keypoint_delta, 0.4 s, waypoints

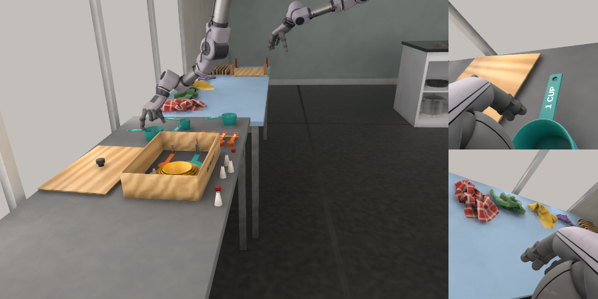R 289 233 1982, 0 100 0, -66 0 75, 96, tips 15 -12 123, 26 105 124, 5 106 125, -16 106 122, -40 102 103. L -351 499 1542, 0 100 0, 71 0 70, 96, tips 15 13 123, 26 -102 126, 5 -106 125, -11 -40 66, -27 -38 60. Base. Camera 573, -1 38 92, 100 4 0

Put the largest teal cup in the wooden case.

R500500500 L500525501501499500501499500t500499500i501496498m500499500r500500499l500500499 B500500500
